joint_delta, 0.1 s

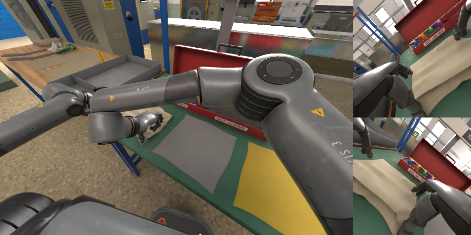R joints 113 3 -83 84 -114 101 -61, 402 203 25, 19 -5 -98, 93 -30 20, 96, tips 18 -8 123, 29 106 123, 6 107 125, -13 41 67. L joints -42 78 37 131 79 -43 7, 471 403 25, 19 -6 -98, -94 28 -20, 96, tips 17 10 122, 29 -106 123, 6 -107 124, -13 -40 67. Torso joints 462. Base. Head 14 46. Camera 129 19 418, 68 17 -72, 25 -97 0

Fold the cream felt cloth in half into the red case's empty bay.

R504490500508502508510500t496490496i500500500m500500500r500500500 L487477510505507495478500t500508497i500500500m500500500r500500500
